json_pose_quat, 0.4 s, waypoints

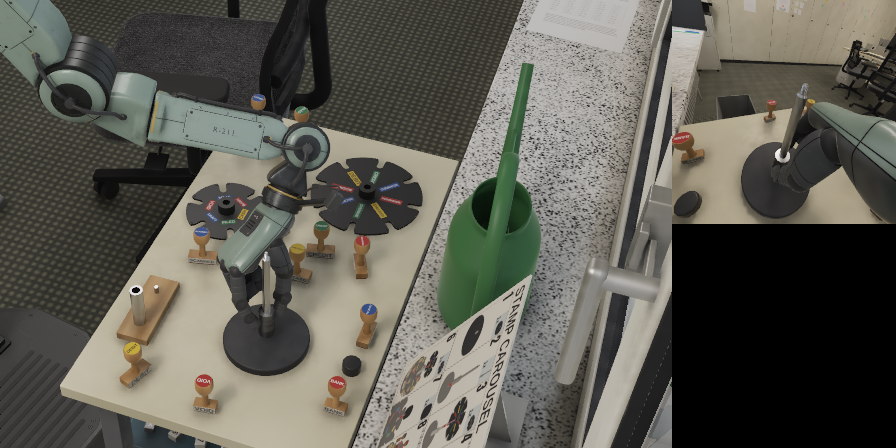R 605 84 795, 34 -21 -91, -54 -84 -1, 12, tips 18 35 149, 21 77 150, 8 54 75, -13 51 68. Camera 1156 -827 2032, -31 64 -70, 88 47 4
{"arm": {"position": [0.605, 0.084, 0.795], "rotation": [0.055, 0.939, -0.275, 0.199], "gripper": 0.012, "thumb": [0.018, 0.035, 0.149], "index": [0.021, 0.077, 0.150], "middle": [0.008, 0.054, 0.075], "ring": [-0.013, 0.051, 0.068]}}

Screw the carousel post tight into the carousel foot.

{"arm": {"position": [0.604, 0.082, 0.794], "rotation": [0.010, 0.976, -0.057, 0.208], "gripper": 0.016, "thumb": [0.018, 0.031, 0.149], "index": [0.020, 0.080, 0.150]}}
